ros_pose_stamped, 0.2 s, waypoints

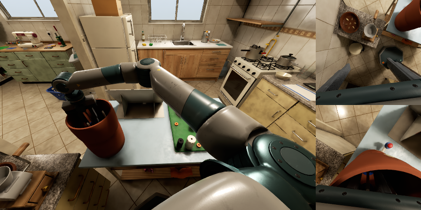R 637 89 201, 0 0 -100, -5 -100 0, 36. L 366 484 500, 0 0 -100, 0 -100 0, 128. Base. Head -31 43. Camera 126 -39 688, 63 -38 -68, -51 -86 0
right_pose: {position: {x: 0.6368, y: 0.0887, z: 0.2008}, orientation: {x: 1.000, y: -0.027, z: -0.002, w: 0.000}}
right_gripper: {position: 0.0362}
left_pose: {position: {x: 0.3663, y: 0.4840, z: 0.5000}, orientation: {x: 1.000, y: 0.001, z: -0.001, w: 0.001}}
left_gripper: {position: 0.1280}
base: {forward: 0.0000, left: 0.0000, turn_left: 0.000}
head: {pan: -0.538, tilt: 0.752}

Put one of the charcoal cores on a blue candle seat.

right_pose: {position: {x: 0.6366, y: 0.0891, z: 0.2389}, orientation: {x: 1.000, y: -0.027, z: -0.002, w: 0.000}}
left_pose: {position: {x: 0.3662, y: 0.4839, z: 0.5000}, orientation: {x: 1.000, y: 0.001, z: 0.000, w: 0.000}}
base: {forward: 0.0001, left: 0.0001, turn_left: 0.000}
